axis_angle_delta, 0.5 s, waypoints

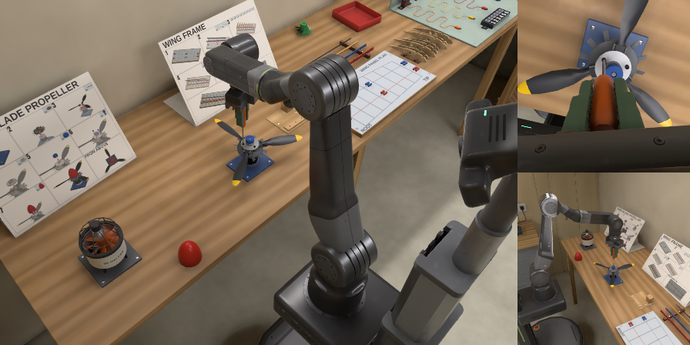R 529 -106 197, 0 1 -100, 37 -93 0, 20. Base. Camera -211 548 1068, 48 -47 -75, -70 -72 0

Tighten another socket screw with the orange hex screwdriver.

position: 0.0 0.0 0.5; rotation: -0.02 -0.01 1.00 18.5; gripper: 0.0
